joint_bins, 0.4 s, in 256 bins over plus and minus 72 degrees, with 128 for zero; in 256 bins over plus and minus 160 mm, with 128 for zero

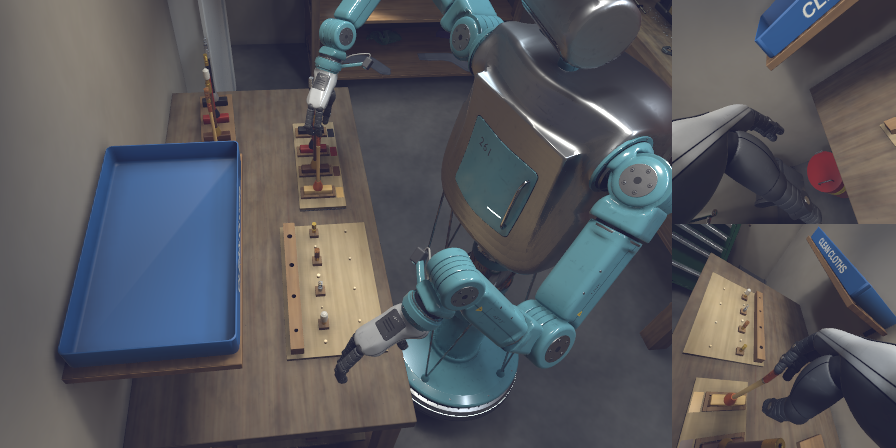R joints 19 108 -42 124 112 -24 -30, 348 -383 239, 1 0 -100, 79 62 1, 35, tips 15 21 124, 24 71 125, 7 72 125. L joints 43 17 -10 107 18 -106 15, 536 248 292, 0 0 -100, -100 0 0, 96, tips 15 12 123, 21 -106 124, 4 -106 125. Torso joints 396. Base. Camera 782 552 1104, -30 -56 -77, -90 43 4

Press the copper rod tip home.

127 126 127 127 126 129 128 95 128 128 128 128 128 128 128 128 128 128 128 128 128 128 128 128 255 128 128 128 128 128 128 128 128 128 128 128 128 128
